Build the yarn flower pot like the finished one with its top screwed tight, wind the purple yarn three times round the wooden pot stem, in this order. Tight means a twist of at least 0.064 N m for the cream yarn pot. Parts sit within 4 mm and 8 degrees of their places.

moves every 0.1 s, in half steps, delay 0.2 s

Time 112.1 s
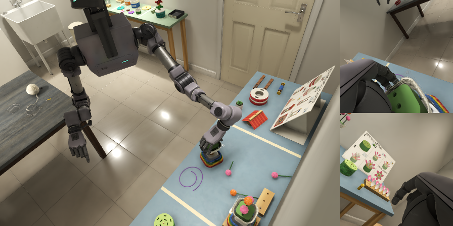C547 R367730402507586450543452424032t515514625i523579626m505543574r489540566l473537559e329735514 L525749422501600499593499538094t515515622i525405625m505408625r485406622l463412609e497698490

Lt500500499l500499500
Lt500500499i500499500m500498500r500498500l500499499
Lt499501499i500499500r500498500l500498499
Lt500504498i500497500m500496500r500496500l499496499
L498504503t500506497i501492500m500491500r499492500l498490496
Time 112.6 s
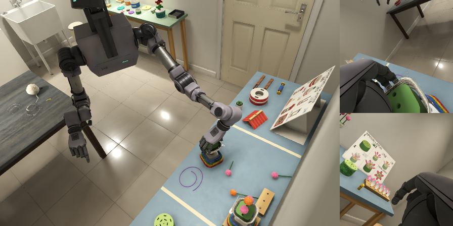C547 R367730402507586450543452424032t515514625i523579626m505543574r489540566l473537559e329735514 L525750422501600499593500538096t516516621i525403625m505406625r485405622l463412609e498698490

Lt500508496i501488497m500485498r499486497l497484493
L497502500502500501500t499510496i501486494m500482495r498484495l495478487
Lt499508495i501488493m500486494r499488494l496484490
Lt500504498i501489494r499493496l498492494
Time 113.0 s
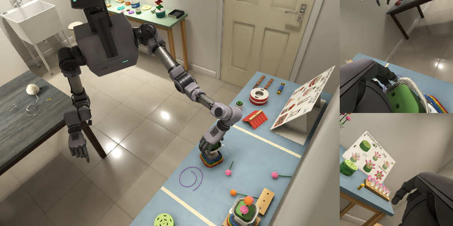C547 R367730403507586450543452424032t515514625i523579626m505543574r489540566l473537559e329735514 L525750423500600500593500538096t515523617i526393624m505394625r484393620l461401605e497698489

L500498500i501492495l500498498
L500490500t500499501i501495496
L500480500t500498501i500496497
L500464500t500497502i500496497
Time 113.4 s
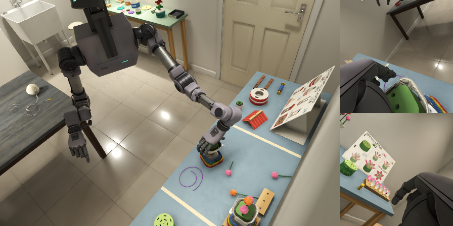C547 R367730402507586450543452424032t515514625i523579626m505543574r489540566l473537559e329735514 L525750423500600500593500538096t515529615i527386621m505383619r483384615l458389597e497697489

L499452502500496500500t500497501i500496497
L498456499497488498500t500497501i500496497
L496472499495480496500t500497501i500496497
L490488500491472496500t500498500i500496497
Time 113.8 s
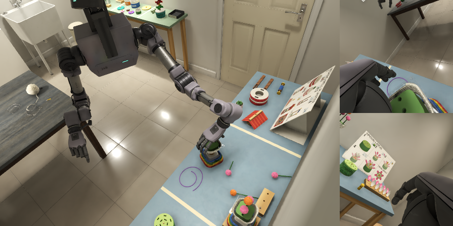C547 R367730402507586450543452424032t515514625i523579626m505543574r489540566l473537559e329735514 L525742422501600499592500539096t515525617i527385620m505383619r483384615l458388596e498699491

L488498503488466496500i500496497
L485502507488462496500i500496497
L484500508488462496500
L483498513487462498500
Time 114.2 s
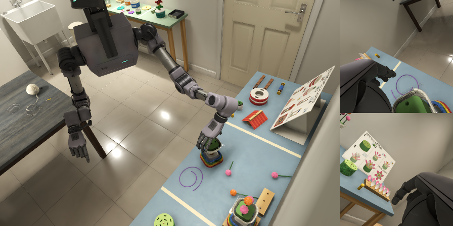C547 R367730402507586450543452424032t515514625i523579626m505543574r489540566l473537559e329735514 L523739422505600493582500558096t515522617i527385620m505383619r483384615l458388596e496710502

L483498517487462498500
L483498523487464498500
L482496524485464497500
L483496527484464498500
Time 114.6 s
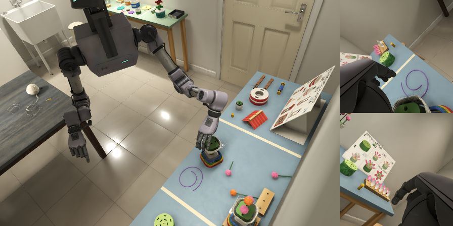C547 R367730403507586450543452424032t515514625i523579626m505543574r489540566l473537559e329735514 L520739425509599486563505577096t515522618i527385620m505383619r483384615l458388596e493720514

L482496531483462500500
L482494534484464501500
L483494537484466501500
L485492541482464501500
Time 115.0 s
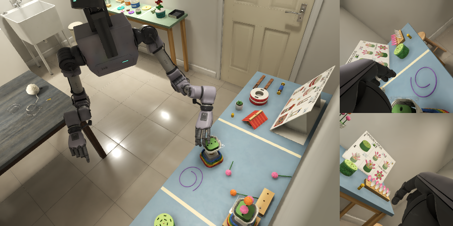C547 R367730403507586450543452424032t515514625i523579626m505543574r489540566l473537559e329735514 L516738431515596478541514590096t515522618i527385620m505383619r483384615l458388596e487728528

L486492547482464501500
L486492549482466501500
L485492551480466503500
L485488554480466503500
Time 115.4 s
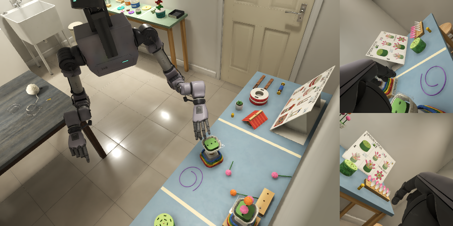C547 R367730403507586450543452424032t515514625i523579626m505543574r489540566l473537559e329735514 L513736439520593471517526595096t515522618i527385620m505383619r483384615l458388596e479733543

L486486559480466503500
L488486560480468503500
L486486559482470504500
L490488547486478502500
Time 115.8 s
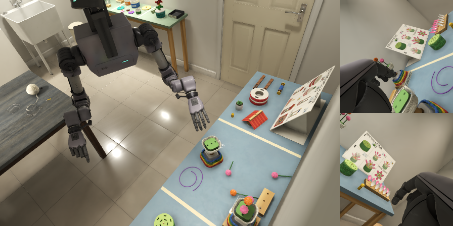C547 R367730402507586450543452424032t515514625i523579626m505543574r489540566l473537559e329735514 L511733450526589463493540592096t515522618i527385620m505383619r483384615l458388596e468735558

L493490530490484503500
L498496513
hold
hold
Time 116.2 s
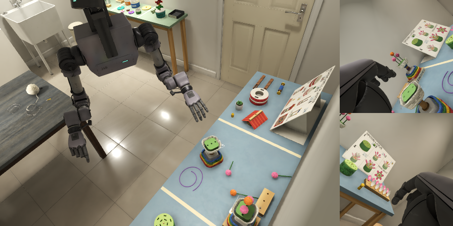C547 R367730403507586450543452424032t515514625i523579626m505543574r489540566l473537559e329735514 L509730459529586459479548585096t515522618i527385620m505383619r483384615l458388596e461735566

hold
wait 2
B501502503
B505508510
B510516520
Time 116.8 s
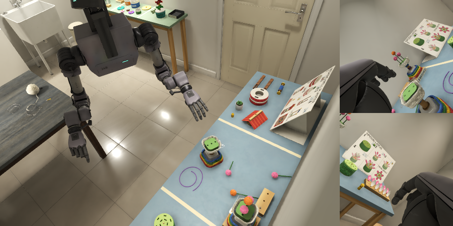C547 R367730402507586450544452424032t515514625i523579626m505543574r489540566l473537559e329735514 L509730459529587459479547586096t515522618i527385620m505383619r483384615l458388596e461735566

B515525532
B520533542
L504498501 B524541551
B527547559
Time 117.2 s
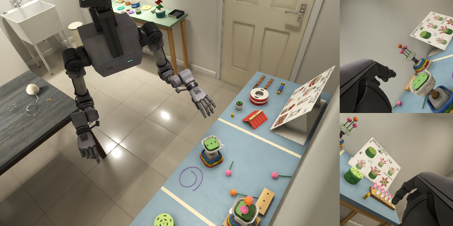C547 R389730399511586450550452428032t515514625i523579626m505543574r489540566l473537559e342735507 L526731467533587462472547583096t515522618i527385620m505383619r483384615l458388596e469735569

B530553566
B532557570
B534561576
B534563578
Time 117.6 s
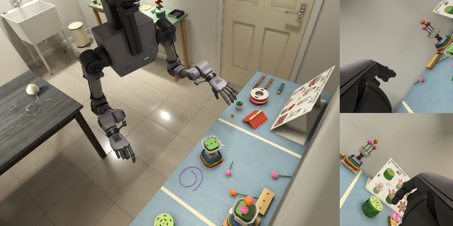C547 R438730397520586453562452438032t515514625i523579626m505543574r489540566l473537559e372735495 L560730489539587468457547577096t515522618i527385620m505383619r483384615l458388596e486735580

B535566581
B535565581
B534563578
B533561576
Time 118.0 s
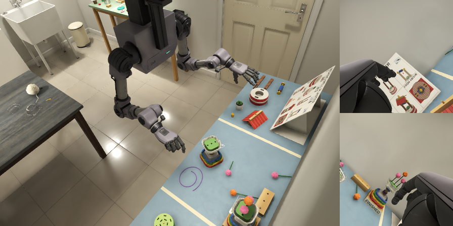C547 R498730408530586459574452453032t515514625i523579626m505543574r489540566l473537559e412735488 L597730525545586478441548565096t515522618i527385620m505383619r483384615l458388596e503735596

B531556569
B529550564
B526545557
B522539549
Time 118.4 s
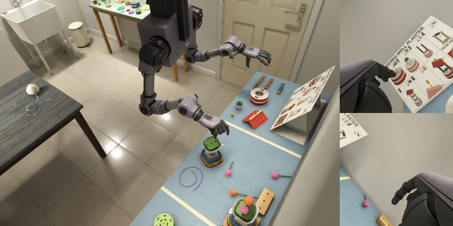C547 R548730428537586466582452469032t515514625i523579626m505543574r489540566l473537559e448735490 L621730563549587487429547552096t515522618i527385620m505383619r483384615l458388596e516735614

B518532539
B514523530
B509514519
B504506508
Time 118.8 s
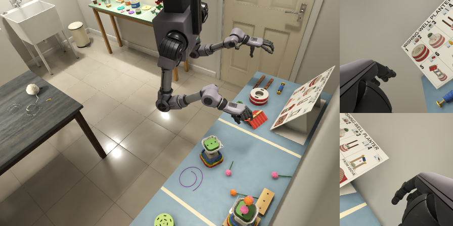C547 R575731446541586470585452479032t515514625i523579626m505543574r489540566l473537559e468735494 L632730588550587493423547543096t515522618i527385620m505383619r483384615l458388596e521735626

hold
hold
hold
hold
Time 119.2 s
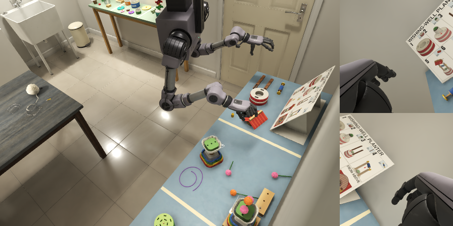C547 R578730447542586471586452481032t515514625i523579626m505543574r489540566l473537559e470735495 L632730590550587494423547542096t515522618i527385620m505383619r483384615l458388596e521735627

hold
hold
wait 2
R502502494503504500500t500502500i500498500
R505506486507510498500t501505499i500495499
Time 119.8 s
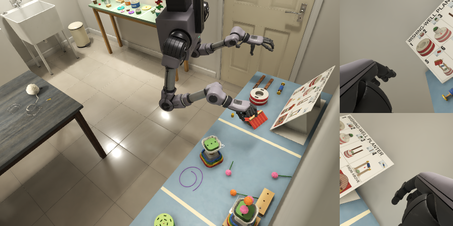C547 R578730447542586471586452481032t515514625i523579626m505543574r489540566l473537559e470735494 L633730590550587494423547542096t515522618i527385620m505383619r483384615l458388596e521735627

R512512474512518494500t500501500i500499500
R516516465517524490500t500504499i500496500
R518520459521528488500t500499500i500501501
R518522456521530488500
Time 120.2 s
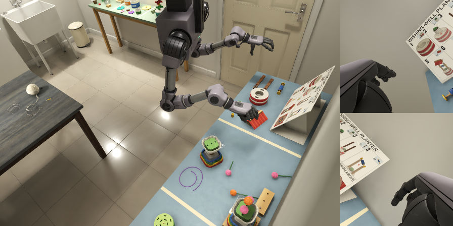C547 R580733443542587473581451467028t515517624i523576625m505543574r489540566l473537559e472735492 L633730591550587494423547542096t515522618i527385620m505383619r483384615l458388596e521735627

R518522456521530488500i500502500
R518524456521532488500
R516524455520532487500
R517524457521532485500
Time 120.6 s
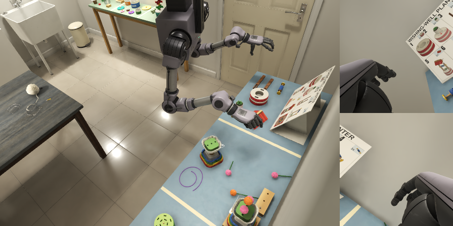C547 R584737433544587478567452443028t515517624i523576626m505543574r489540566l473537559e476735489 L633730590550587494423547542096t515522618i527385620m505383619r483384615l458388596e521735627

R515524456521532485500
R515526456521532485500
R515526456520530487500
R514526458520530487500
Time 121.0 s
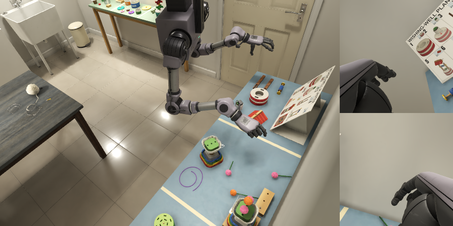C547 R587742424549585480547456424028t515516624i523576626m505543574r489540566l473537559e481735486 L633730590550587494423547542096t515522618i527385620m505383619r483384615l458388596e521735627

R512526457519532484500
R512528457519532484500
R511530458519532484500
R513528460519532484500
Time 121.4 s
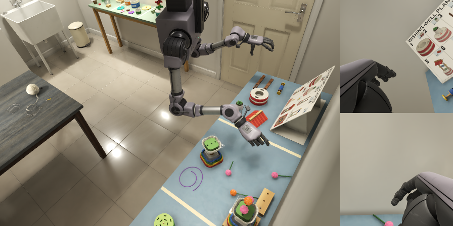C547 R590748416553582481524464410028t515516624i523576626m505543574r489540566l473537559e487735483 L633730591550587494423547542096t515522618i527385620m505383619r483384615l458388596e521735627

R513530460519532484500
R511528458519532484500
R510530460517532483500
R509530462516532485500
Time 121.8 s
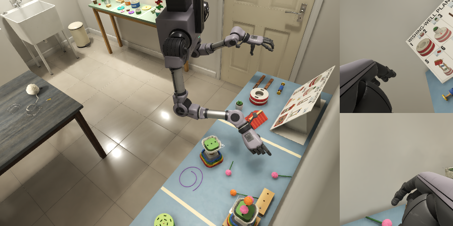C547 R592754407558579480499476403028t515516624i523576626m505543574r489540566l473537559e494735480 L633730591550587494423547542096t515522618i527385620m505383619r483384615l458388596e521735627

R510530463516532485500
R511528461517532483500
R510530463517532483500
R507528468515528486500
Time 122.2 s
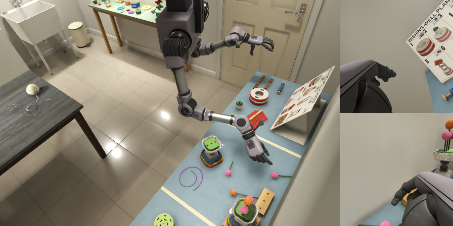C547 R595760399563574475475489404028t515516624i523576626m505543574r489540566l473537559e501733477 L633730591550587494423547542096t515522618i527385620m505383619r483384615l458388596e521735627

R505520476510522490500
R503512485508514493500
R502506494504508495500
hold
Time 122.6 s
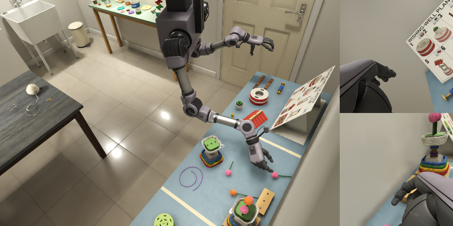C547 R596764393564571471460499408028t515516624i523576626m505543574r489540566l473537559e507731475 L633730590550587494423547542096t515522618i527385620m505383619r483384615l458388596e521735627

hold
R500500500
hold
hold
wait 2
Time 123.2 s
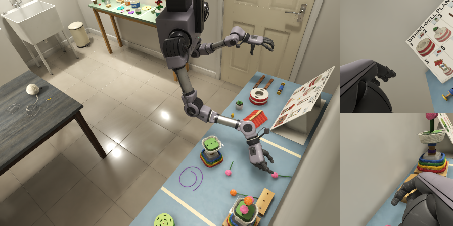C547 R596764393565570471458500409028t515516624i523576626m505543574r489540566l473537559e507731475 L633730590550587494423547542096t515522618i527385620m505383619r483384615l458388596e521735627

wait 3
R504508498
R508518496
R515536493
R519548491
R519552491502498501500
R518546493
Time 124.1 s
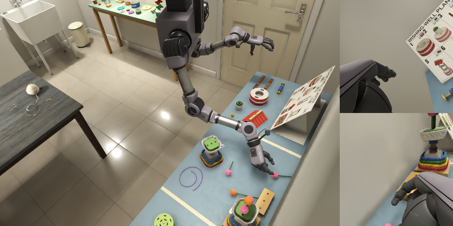C547 R598770392565570471458500409028t515516624i523576626m505543574r489540566l473537559e511730475 L633730590550587494423547542096t515522618i527385620m505383619r483384615l458388596e521735627

R511536496
R507528498
R504520498
R502512497
